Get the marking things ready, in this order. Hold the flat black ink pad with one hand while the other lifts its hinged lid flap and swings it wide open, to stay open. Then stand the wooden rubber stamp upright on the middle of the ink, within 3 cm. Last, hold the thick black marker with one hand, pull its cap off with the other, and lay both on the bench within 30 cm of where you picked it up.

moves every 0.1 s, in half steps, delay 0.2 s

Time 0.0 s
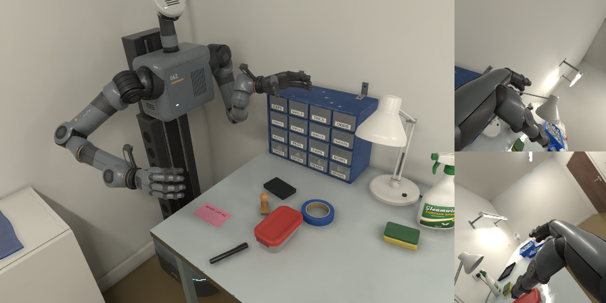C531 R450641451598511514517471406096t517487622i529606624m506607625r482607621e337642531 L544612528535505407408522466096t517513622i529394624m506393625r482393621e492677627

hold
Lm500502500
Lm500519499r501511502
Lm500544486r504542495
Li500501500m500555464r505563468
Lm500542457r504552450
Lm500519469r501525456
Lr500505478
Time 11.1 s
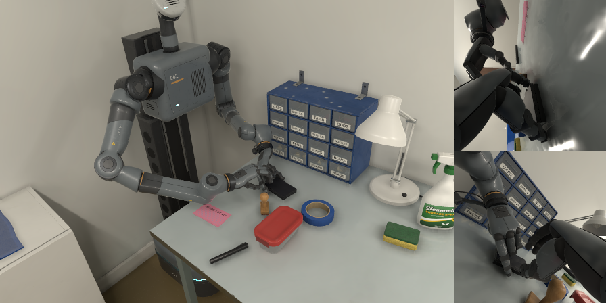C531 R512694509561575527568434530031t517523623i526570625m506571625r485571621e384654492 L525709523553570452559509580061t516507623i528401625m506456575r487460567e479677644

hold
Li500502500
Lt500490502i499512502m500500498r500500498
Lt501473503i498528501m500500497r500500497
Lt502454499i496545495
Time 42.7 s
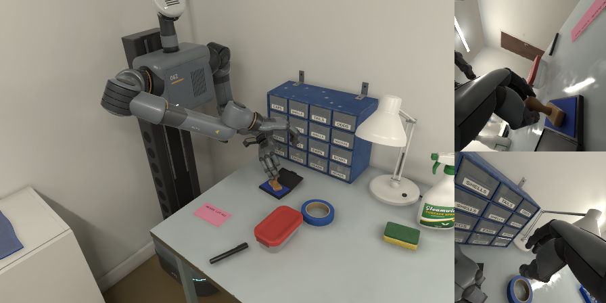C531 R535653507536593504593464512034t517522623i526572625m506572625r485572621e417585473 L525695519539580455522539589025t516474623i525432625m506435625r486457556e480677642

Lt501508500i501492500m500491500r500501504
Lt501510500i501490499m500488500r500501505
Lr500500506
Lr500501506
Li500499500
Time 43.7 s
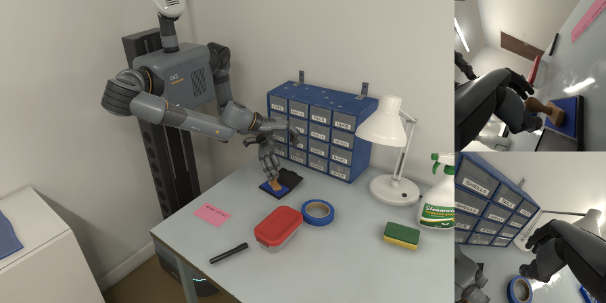C531 R535653507536593504593464512034t517522623i526572625m506572625r485572621e417585473 L525694519539580455522539589049t516486623i527420625m506421625r487459567e480677642

R496508488500504500500 L487456508501502509500t500495500i500505500m500505500e503500497
R490516473503510499500 L483462505504506518500e517500493
R484526461503514499500 L480468502506508525500t500495500i500505500m500505500
R481532451503518499500 L480474497508508532500t500496500i500505500m500504500
R478536448504522499500e473528493 L479478495509510535500t501497500i500501500m500502499
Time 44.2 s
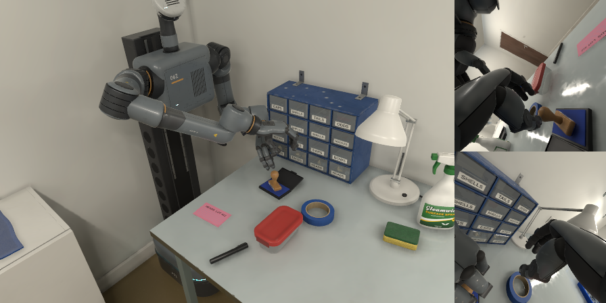C531 R533655503536593503593464507034t517522623i526572625m506572625r485572621e415587472 L521683521530585456521539590042t516483623i526424624m506425625r487459567e481677642

R473538444504522501500 L479478495509510535500t502483497i499508499m500509498r500500498
R469538443504524501500 L479480493512508534500t501500500i500501500m500501500r500501500
R465540437506526502500 L478482490513508534500t501489498i499507499m500506499r500500499
R460544433508528503500 L477482488513506534500t499507502i500498501m500496501r500500501
R453546429508530503500 L478484484517506531500t499505501
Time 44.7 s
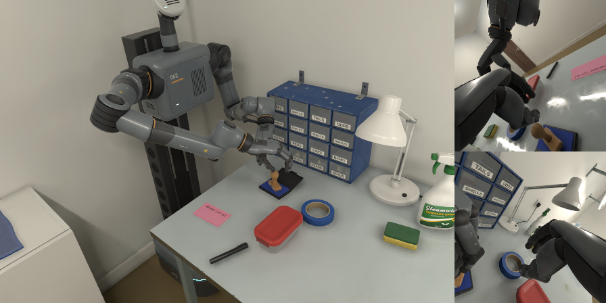C531 R526665488536593499592464487034t517522623i526572625m506572625r485572621e407595470 L514677520498593463516537592027t518474623i526430624m506431624r487460566e489677635

R447548427509534505500e463516502 L481486481518504527500m500496501e543496462
R443548425508534507500e467506503 L484490480517500523500e545494467
R441546426510534508500e469506504 L486494478517496519500
R435542431509534510500e467498503 L490496475518494515500
R430540433509534510500e473496503 L490500473518492508500e519490464
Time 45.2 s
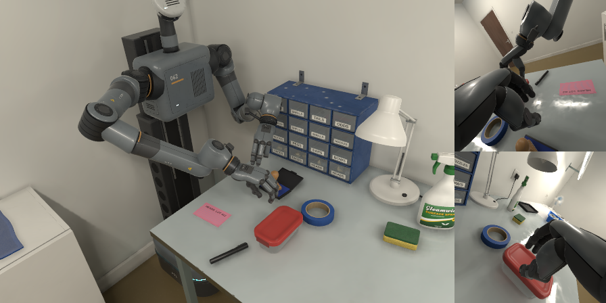C531 R512678468531595496585470457034t517522623i526572625m506572625r485572621e396601470 L508674515473594478511525596033t517478624i526429625m506428625r487460567e499676624

R430540433509534512500 L493504472516488503500e532486475
R429540437510534514500 L498508470515484499500e531486477
R429536441510534514500 L502512469515482495500
R425532442508534513500 L502514469514480490500
R422532445507532515500 L503516467513476486500e509490469
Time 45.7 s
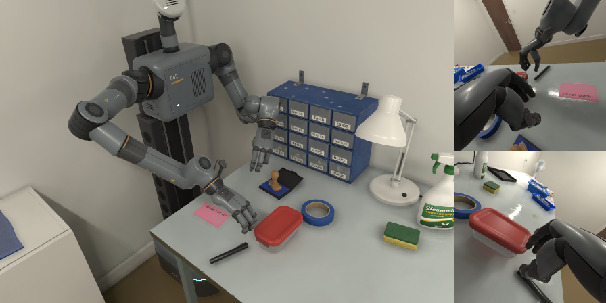C531 R493689450520598498569484429034t517522623i526572625m506572625r485572621e389600471 L506675508470595490499510600034t517478624i526429625m506428625r487460567e505673615

R428528452507530515500 L505516468512476485500e521484476
R440522460508526513500 L507516473508478484500e522484480
R453518471505520510500 L509514480505480487500e510492484
R465510479504514508500 L505510485503486491500
R477506488502508505500 L501506490502492494500
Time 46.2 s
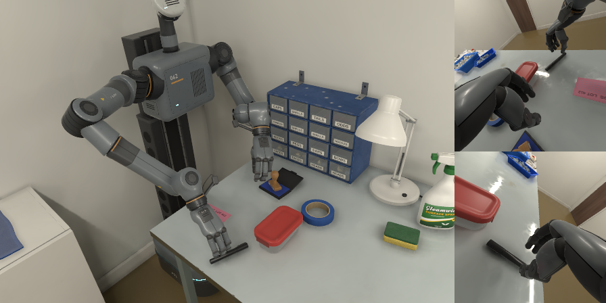C531 R474697437508600502548498412034t517522623i526572625m506572625r485572621e385598472 L507680500484599496479500598034t517478624i526429625m506428625r487460567e509670608

hold
hold
R502500501
hold
R500504500
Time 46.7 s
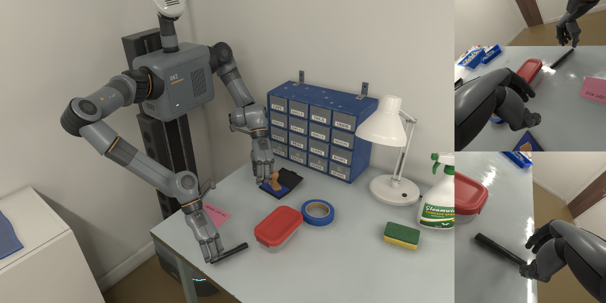C531 R470698434505600503544500410034t517522623i526572625m506572625r485572621e384598473 L508681498487599497473500596034t517478624i526429625m506428625r487460567e509669606

R500510500
R502516501
R503522499
R503526499500498500500
R501526498
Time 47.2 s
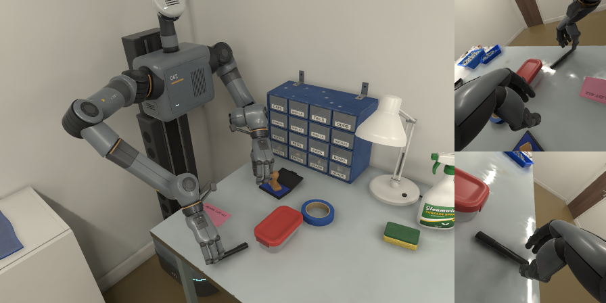C531 R470701434505600503544500410034t517522623i526572625m506572625r485572621e385599472 L508681498487599497474500596034t517478624i526429625m506428625r487460567e509669606

R502520501
R500514500
R502508501
hold
hold
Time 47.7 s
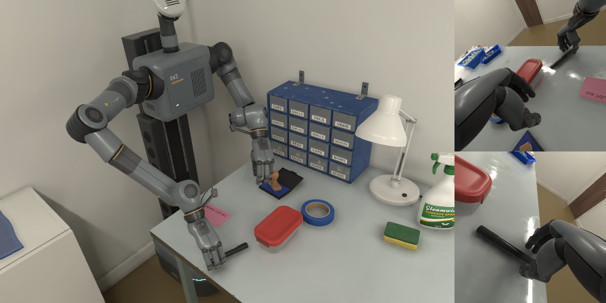C531 R470707434505600503545500411034t517522623i526572625m506572625r485572621e387603472 L508681498487599497474500596034t517478624i526429625m506428625r487460567e509669606

R498500499
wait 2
R500500500
R500504500
R500508500
R500510500
R500510500
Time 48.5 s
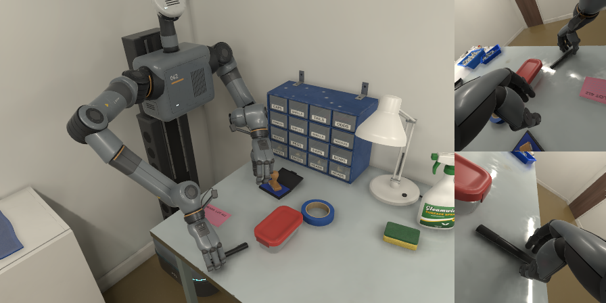C531 R470708434505600503544500410034t517522623i526572625m506572625r485572621e387604472 L508681498487599497474500596034t517478624i526429625m506428625r487460567e509669606

R500500500
R499498502
hold
hold
hold
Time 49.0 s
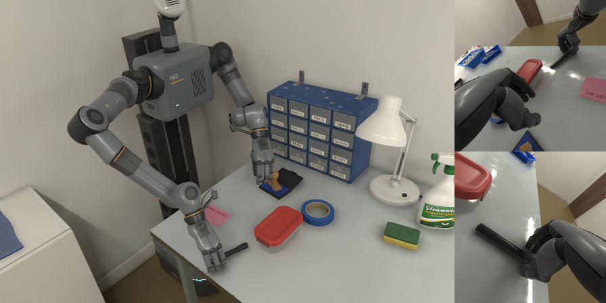C531 R470708434505600503545500410034t517522623i526572625m506572625r485572621e387604472 L508681498487599497474500596034t517478624i526429625m506428625r487460567e509669606

hold
Rt500501500i500498500m500498500r500497500
Rt500504500i500495500m500495500r500495500
Rm500495500r500494500
Rt500504500i500495500m500495500r501494500
Rt500504500i500495500m500495500r501494500
Ri500495500m500495500r501494500
Rt500504500i500495500m500495500r501494500
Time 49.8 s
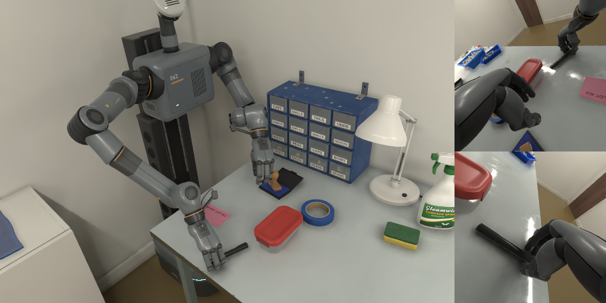C531 R470708434505600503545500410024t517526623i525566625m506566625r486565621e387604472 L508681498487599497474500596034t517478624i526429625m506428625r487460567e509669606

Rt500504500i499495500m500495500r501494500
Rt500504500i499495500m500495500r501494500
Rt500504500i499494500m500495500r501494500
Rt500506499i500496499m500498499r500497500
Rt502523492i499488495m500494497
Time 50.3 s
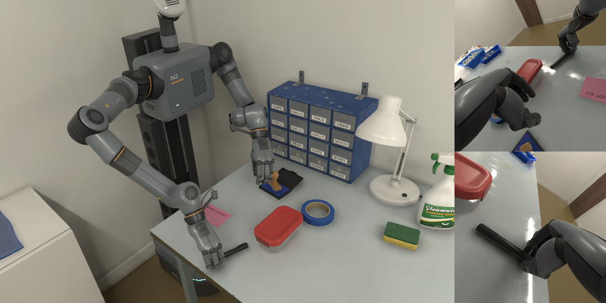C531 R470708434505600503545500410014t517530624i525560625m506560625r487557621e387604472 L508681498487599497474500596034t517478624i526429625m506428625r487460567e509669606

Rt505538481i498480489m500490494
Rt506542477i498476488m500488494
Rt507542477i498475488m500485493
Rt508540478i498474487r500499500
Rm500483492
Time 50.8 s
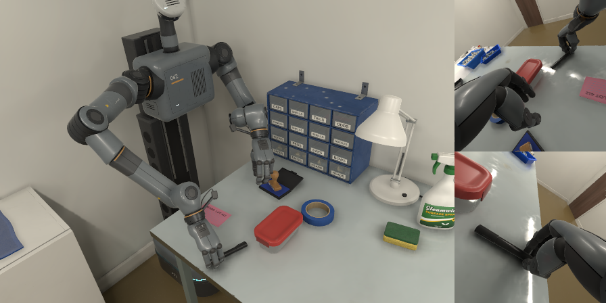C531 R470708434505600503545500410009t516534623i525559624m506560625r487554621e387604472 L508681498487599497474500596034t517478624i526429625m506428625r487460567e509669606

hold
hold
R500490500
R501482504498500499500
R506478519492500499500 L498506493500496500500e505498498
R510482537486498497500 L496514486500494500500e508494494
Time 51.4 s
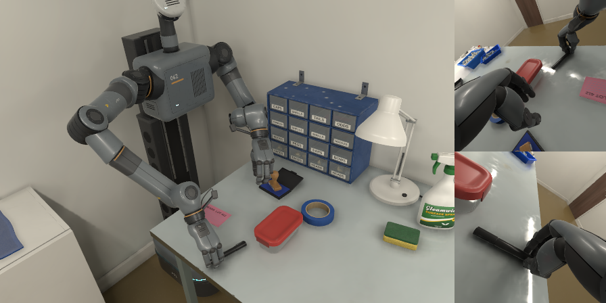C531 R470707434505600502545500410009t515534622i525558625m506561625r487553621e387603472 L508681498487599497474500596034t517478624i526429625m506428625r487460567e509669606

R513488555479498493500 L496522480500490500500e511492493
R515492567475498491500 L496528475500488500500e506494489
R517496572474496491500 L493530472500486500500e506492487
R517500574471496492500 L493528472500486500500e510490484
R517504574471498492500 L494528475500486500500e503492484
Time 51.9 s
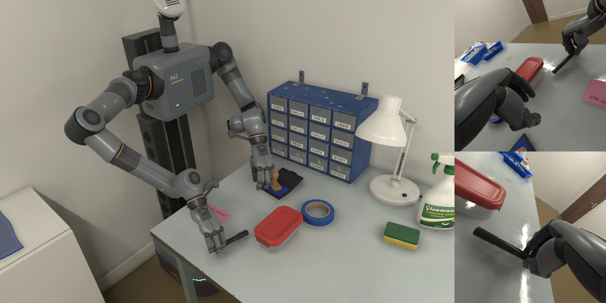C531 R473703445509599488545485412009t515534622i525558625m506561625r487553621e385605472 L508685494488599496467499594034t517478624i526429625m506428625r487460567e511668604

R519506574474498491500t510539479m500482491 L495530473498486499500e501492484
R517508572474496491500 L493530472498488499500e508488482
R515510567475496491500 L494528475500488500500e513486481
R513510549481498493500 L496522482500490500500e512488485
R508512530489500496500 L496516488e507490492
